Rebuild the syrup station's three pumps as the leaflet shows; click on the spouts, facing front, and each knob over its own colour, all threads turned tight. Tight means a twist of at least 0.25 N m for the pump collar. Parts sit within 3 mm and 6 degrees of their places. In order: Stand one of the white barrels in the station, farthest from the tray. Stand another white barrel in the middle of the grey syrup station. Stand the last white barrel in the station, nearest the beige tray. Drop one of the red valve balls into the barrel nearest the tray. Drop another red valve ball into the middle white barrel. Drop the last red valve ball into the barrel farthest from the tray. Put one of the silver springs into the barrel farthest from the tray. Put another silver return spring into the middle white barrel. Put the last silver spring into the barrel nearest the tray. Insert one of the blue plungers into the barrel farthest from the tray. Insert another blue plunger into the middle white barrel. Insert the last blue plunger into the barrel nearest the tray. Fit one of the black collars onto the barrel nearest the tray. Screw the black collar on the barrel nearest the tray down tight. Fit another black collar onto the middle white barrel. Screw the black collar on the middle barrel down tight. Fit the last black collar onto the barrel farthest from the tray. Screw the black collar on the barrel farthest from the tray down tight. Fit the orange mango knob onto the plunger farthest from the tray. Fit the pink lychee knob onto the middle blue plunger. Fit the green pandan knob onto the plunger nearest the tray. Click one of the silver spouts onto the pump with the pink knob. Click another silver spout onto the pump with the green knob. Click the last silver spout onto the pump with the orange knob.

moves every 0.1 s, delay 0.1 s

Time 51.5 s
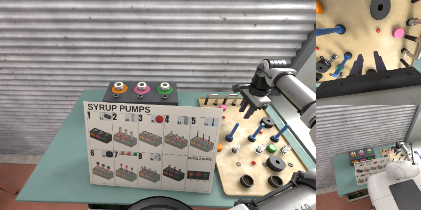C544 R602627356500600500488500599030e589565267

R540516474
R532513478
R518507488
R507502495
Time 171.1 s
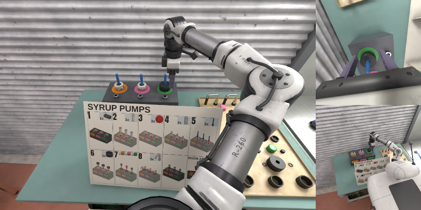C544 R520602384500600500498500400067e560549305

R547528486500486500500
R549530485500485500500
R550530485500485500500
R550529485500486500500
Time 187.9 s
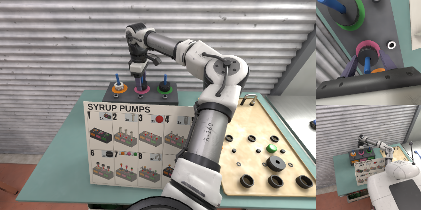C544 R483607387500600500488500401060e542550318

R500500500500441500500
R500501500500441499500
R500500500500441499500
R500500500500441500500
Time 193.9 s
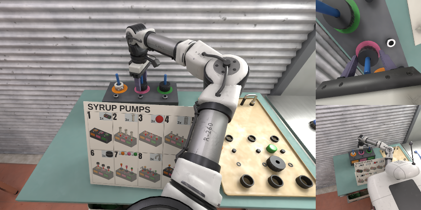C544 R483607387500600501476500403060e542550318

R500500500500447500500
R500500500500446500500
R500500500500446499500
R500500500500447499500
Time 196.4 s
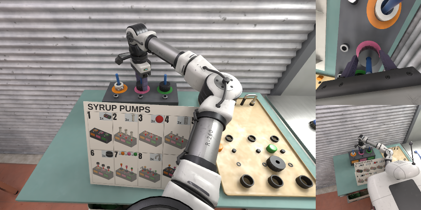C544 R483607387500600500451500587060e543564321

R500500500500500500460
R500500500500500500490
R500500500500500500490
R500500500500513500490
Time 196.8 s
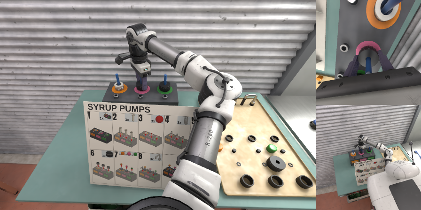C544 R483607387500600500451500587051e543564321

R500500500500535500500
R500500500500552500500e500499500
R500500500500558500500
R500500500500559500500
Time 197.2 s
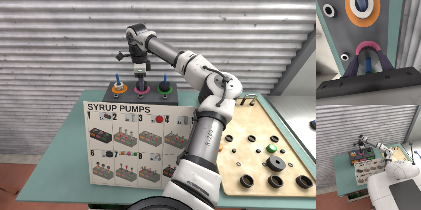C544 R483608387500600500501500600051e543563321

R500500500500559500500
R500500500500559500500
R500500500500559500500
R500500500500559500500
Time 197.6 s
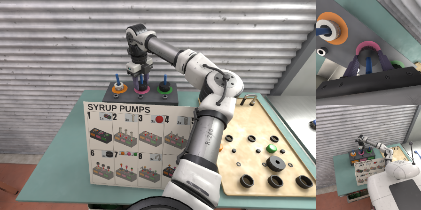C544 R483608387500600500575500566051e543561320

R500500500500559500500
R500500500500559500500
R500500500500559500500
R500500500500559500500
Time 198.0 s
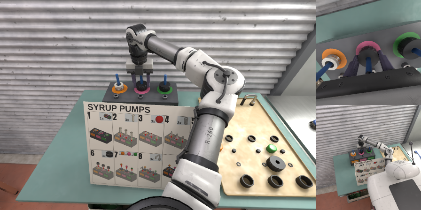C544 R483608387500600500599500489051e543558320

R500500500500559500500
R500500500500559500500e500496498
R500500500500559500500
R500500500500559500500
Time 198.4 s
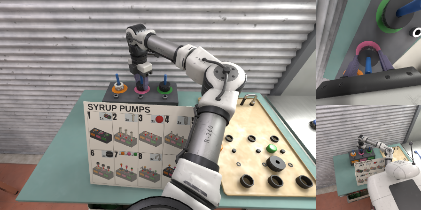C544 R483608387500600500559500419051e542555319

R500500500501559500500
R500500500501559500500
R500500500501559500500
R500500500501546500500
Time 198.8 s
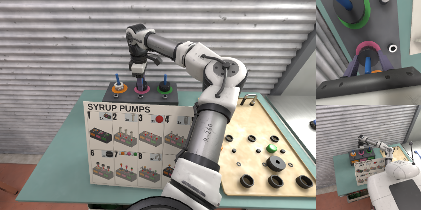C544 R483608387500600500479500402051e542552318

R500500500501524500500
hold
hold
hold
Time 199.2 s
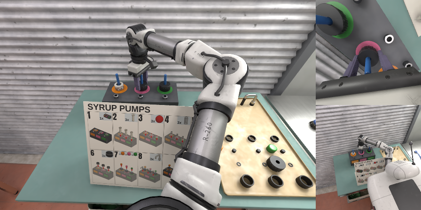C544 R483608387500600500450500413051e541550318

R500500500501500500510
R500500500501500500509
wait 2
R500500500
hold
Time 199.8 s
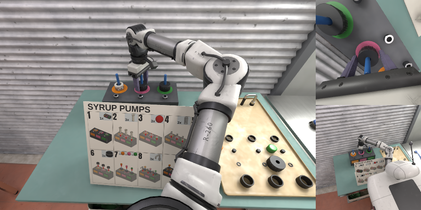C544 R483608387500600500450500413060e541550318

R500500500500488500500
R500500500500465500500
R500500500500448500500
R500500500500442500500
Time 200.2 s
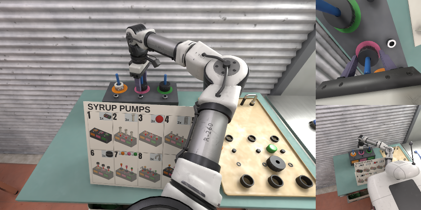C544 R483608387500600500479500402060e542551318

R500500500500441499500
R500500500500441499500
R500500500500441500500
R500500500500441500500
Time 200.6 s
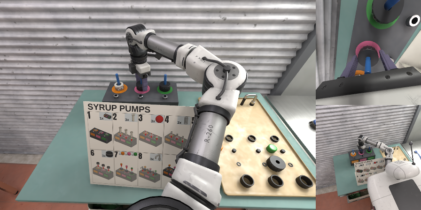C544 R483608387500600500558500419060e542554319

R501501500500441500500
R500500500500442500500
R500500500500442500500
R500500500500441500500
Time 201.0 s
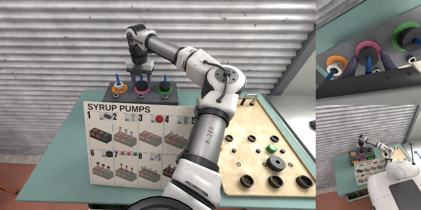C544 R483608387500600500599500488060e543558319

R500500500500441500500
R500500500500441500500
R500500500500441500500
R500500500500441500500
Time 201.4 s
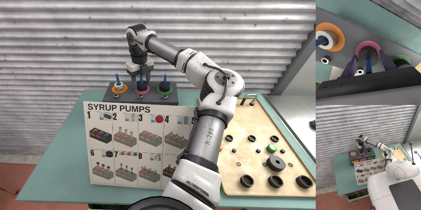C544 R483608387500600500575500566060e543560320

R500500500500441500500
R500500500501441500500
R500500500501441500500
R500500500500441499500
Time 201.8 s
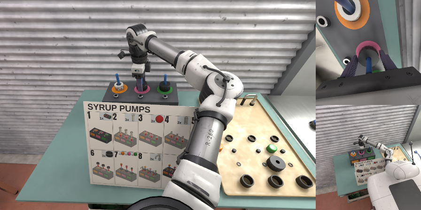C544 R483608387500600501502499600060e543562321

R500500500500441499500
R500500500500442500500
R500500500500454500500
R500500500500476500500
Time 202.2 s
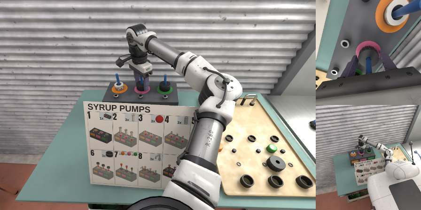C544 R483608387500600500428500570060e543564321

hold
hold
R500500500500500500460
R500500500500500500460
R500500500500500500460
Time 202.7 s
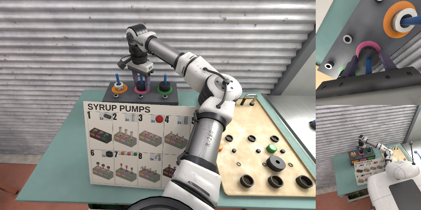C544 R483608387500600501420500560060e543565321

hold
R500500500500500500460
R501500500499500500490
R500500500499511500490
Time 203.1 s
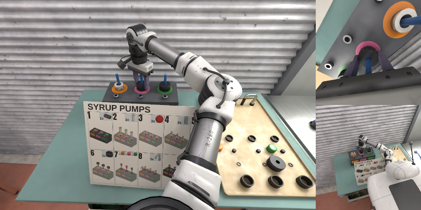C544 R483608387500600501420499560050e543565321

R500500500500531500490e499501501
R500500500500547500500
R501500500500553500500
R501500500500554500500
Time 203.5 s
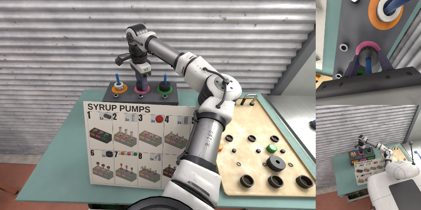C544 R483608387500600500456500590050e543565321

R501500500500554500500
R500500500500553500500
R500500500500553500500
R500500500500554500500
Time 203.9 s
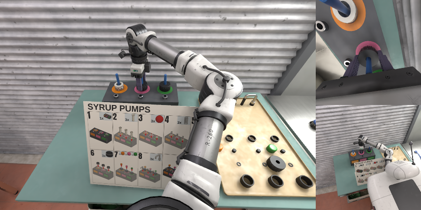C544 R483608387500600500529500596050e543563321

R500500500500554500500
R500500500500553501500
R500500499500553501500
R500500499500554501500
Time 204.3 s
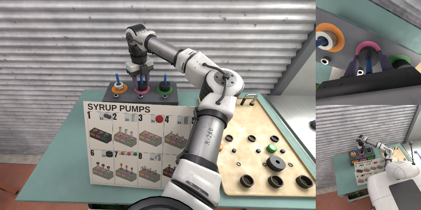C544 R483608387501600500587499549050e543560320

R500500499500554501500e501498499
R500500499500553501500
R500500499500553501500
R500500499501554501500
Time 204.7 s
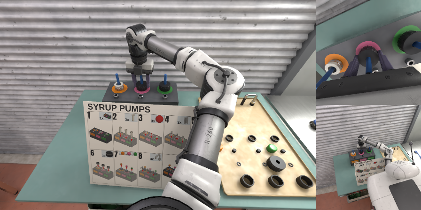C544 R483608387501600500597499476050e543558320

R500500499501554501500
R500500499501553501500
R500500499501553501500
R500500500501542501500
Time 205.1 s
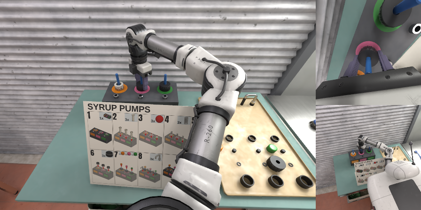C544 R483608387501600500554499416050e542555319

R500500500501522501500
hold
R500500500500504500500
hold
hold
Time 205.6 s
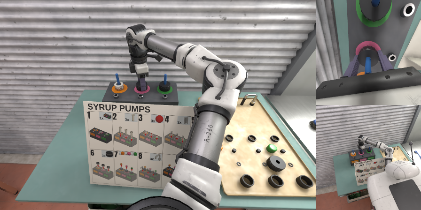C544 R483608387500600500530500405050e542554319

hold
R500500500500502500514
hold
hold
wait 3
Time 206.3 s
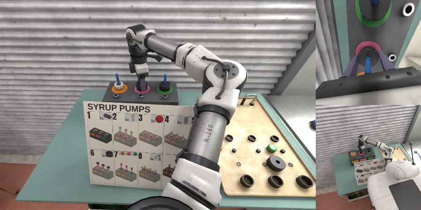C544 R483608387500600500529500404061e542554319

hold
hold
R501483499
R505466497
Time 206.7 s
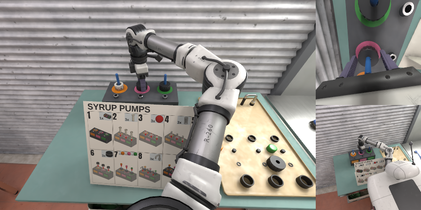C544 R483608387500600500528500404064e542554319

R517460493500497500500
R532467487500494500500
R544477482500492500500e533493477
R551484479500491500505
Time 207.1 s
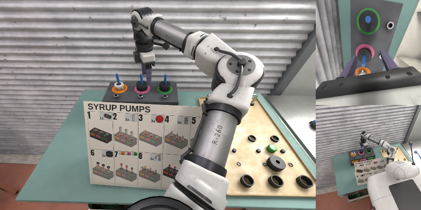C544 R492593384500600500533500406064e546547314

R554492477500491500500
R554496477500491500500
R553503476499491500500
R552509475499490500500
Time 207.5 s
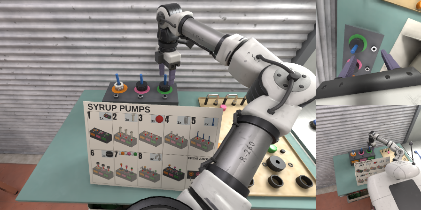C544 R514590374500600501545501411069e562547302

R551516475499490500500
R550519474500491500500
R549520474500491499500
R549520473499491499500
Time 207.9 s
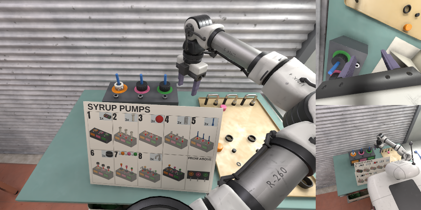C544 R535596364500600501557501418069e576551287

R548520473499491500500
R548521472499491500500
R548520471500491500500
R547520470500491500500
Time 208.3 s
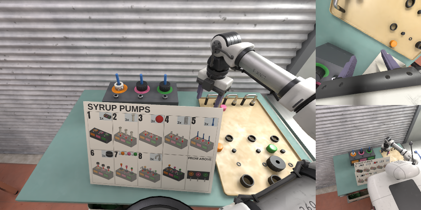C544 R554605353500600500568500426069e586557271

R547520470500491500500
R546520469499491499500e511519460
R546520469499492499500e508517462
R546520468500492500500e506517461
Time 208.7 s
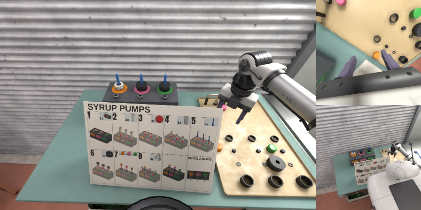C544 R574613340500600500576500436069e591564254

R545520467500491500500
R544520466500491500500
R544520466500491499500
R544520465500491500500
